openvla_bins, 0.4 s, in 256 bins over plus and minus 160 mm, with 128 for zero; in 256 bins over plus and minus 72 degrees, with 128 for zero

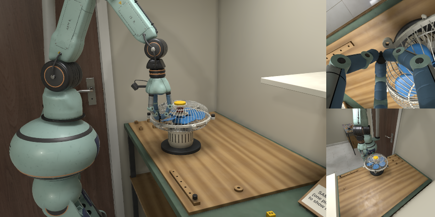R -15 28 1030, 4 97 26, 65 -22 73, 8, tips 0 -11 146, 11 6 146, -11 6 146. Base. Camera 494, -3 -96 -27

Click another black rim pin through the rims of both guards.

125 126 136 128 128 128 0 128 124 131 134 132 134 123 131 133 128 128 128
